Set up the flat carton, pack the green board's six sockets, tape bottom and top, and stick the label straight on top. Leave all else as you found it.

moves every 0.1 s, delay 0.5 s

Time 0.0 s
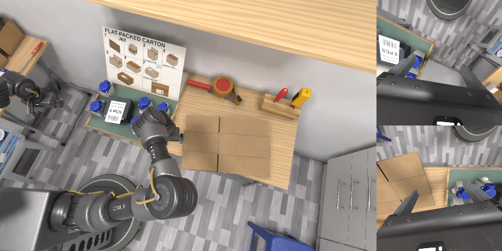C571 R480728308500600500400500506110e493643249 L361713336500600500400500506110e309620295

hold
B500500502
B500500507
B500500515
B500500524
R499499501 B500500531
L498500500 B500500537
R499500501 B500500543
B500500550
B500500556
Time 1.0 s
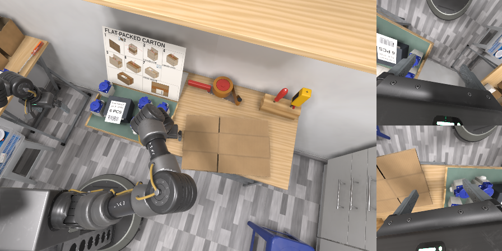C571 R475728315500600500400500501110e491643255 L355713337500600500400500500110e306620294

L499500500 B500500562
R499499500 B500500567
R498499500 B500500570
L499500500 B500500574
B500500577
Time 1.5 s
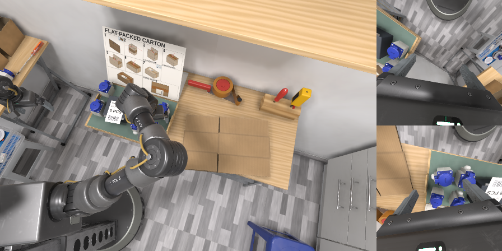C571 R459728335500600500401500485110e484643279 L336713336500600500401500484110e294620285

B500500580
B500500583
B500500582
B500500584
B500500582
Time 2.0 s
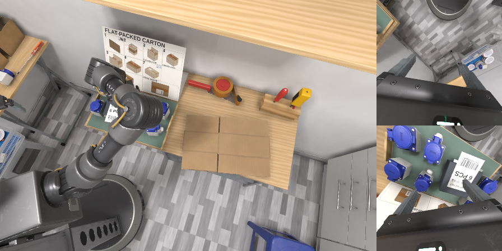C571 R419728362500600500410500455110e463643314 L302713327500600500411500455110e279620268

B500500581
B500500579
B500500577
B500500575
B500500571
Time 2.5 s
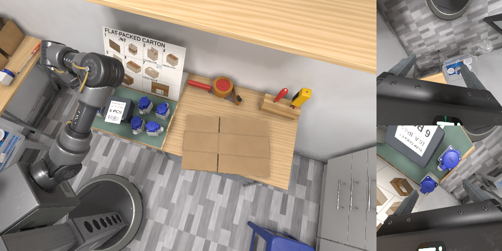C571 R377728376500600500427500432110e429643345 L275713309500600500427500432110e269620243

B500500565
B500500560
R501500500 B500500555
B500500550
R501500500 B500500544
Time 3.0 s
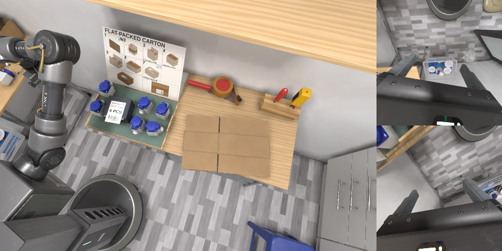C571 R331728378500600500449500414110e390643362 L253713284500600500450500414110e266620219

B500500537
B500500530
L501499501 B500500522
B500500515
R502500501 L501500501 B500500507
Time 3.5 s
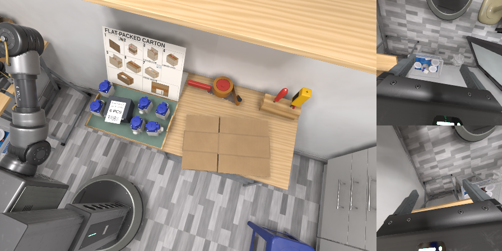C571 R300728371500600500468500405110e361643368 L242713263500600500468500405110e269620202

B498500502
R501500500 B492500500
B485500499
B477500499
B470500500
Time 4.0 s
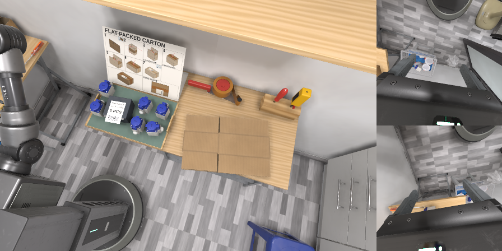C571 R290728367500600500476500403110e350643368 L240713255500600500476500403110e271620196

B463500500
B457500500
B450500500
B446500500
B440500499
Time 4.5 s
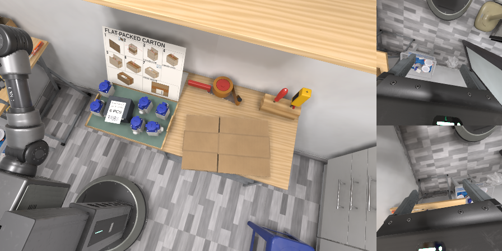C571 R299728365500600500475500403110e360643366 L249713253500600500476500403110e280620194

B436500499
B433500500
B432500500
B430500500
B430500499
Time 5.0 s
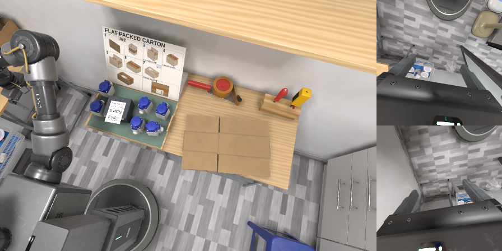C571 R330728357500600500475500403110e387643359 L280713245500600500475500403110e307620187

B429500499
B430500500
B433500500
B435500500
B438500500
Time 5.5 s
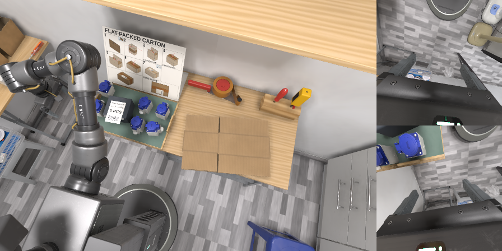C571 R367728348500600500475500403110e424643350 L317713236500600500475500403110e344620178

B442500500
B448500499
B454500499
B459500500
B465500500
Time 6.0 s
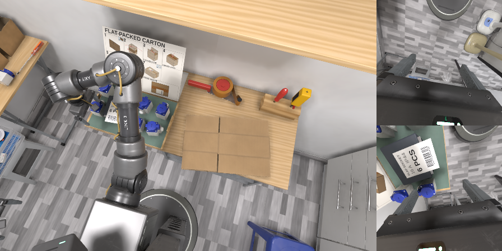C571 R402728339500600500475500403110e460643341 L352713227500600500475500403110e380620169

B473500500
B480500500
B488500500
B495500500
B499500497
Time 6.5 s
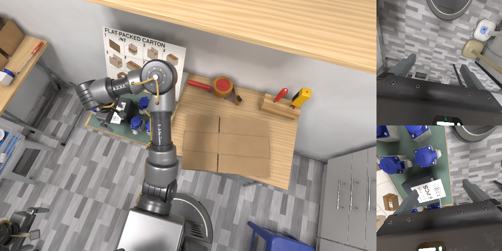C571 R425728333500600500475500403110e484643335 L375713221500600500475500403110e403620163

B500500492
B501500485
B501500478
R501500501 B500500472
R501500501 L500500501 B500500467
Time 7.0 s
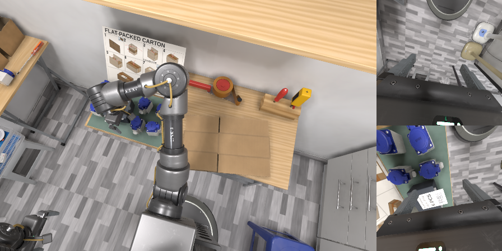C571 R430728332500600500475500403110e490643333 L379713221500600500475500403110e409620162

B500500462
B500500456
B500500450
R501500500 B500500445
B500500442
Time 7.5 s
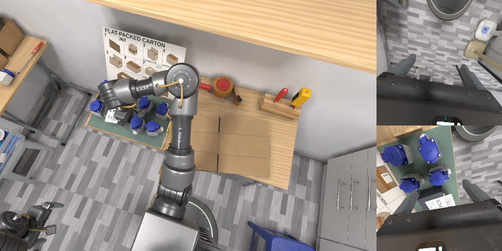C571 R442728337500600500466500406110e503643333 L382713230500600500467500406110e407620169

L501500500 B500500437
B500500434
R501499499 B500500430
L500499500 B500500426
B500500424
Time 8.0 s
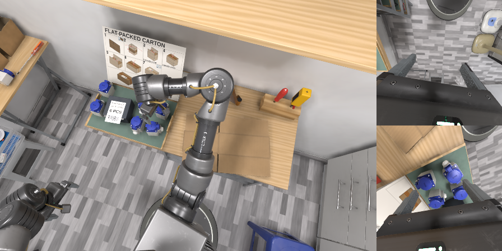C571 R472728343500600500449500414110e531643327 L392713250500600500449500414110e405620185

B500500421
B500500418
B500500418
B500500417
B500500417
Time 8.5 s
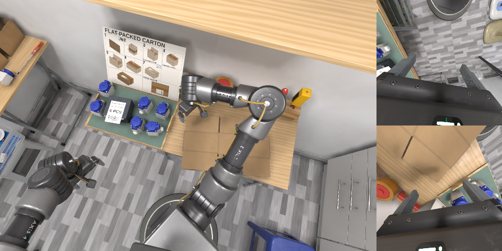C571 R520728341500600500425500433110e567643310 L416713276500600500425500433110e408620208

B500500416
B500500415
B500500416
B500500418
B500500419
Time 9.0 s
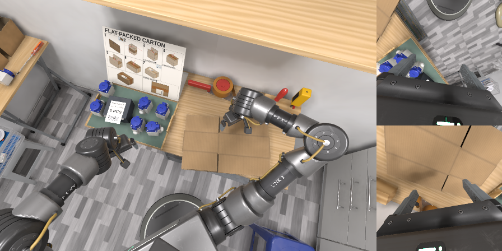C571 R566728323500600500408500460110e601643279 L447713295500600500408500460110e418620232

B500500421
B500500424
R500500500 B500500427
B500500430
B500500434
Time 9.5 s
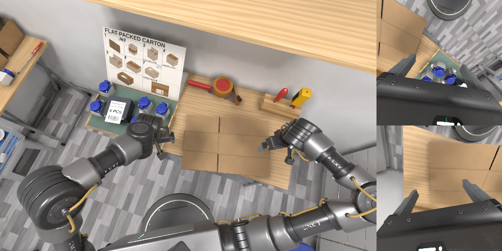C571 R605728292500600500400500491110e624643239 L482713302500600500400500491110e436620252

B500500438
B500500443
L499500500 B500500447
B500500452
B500500458
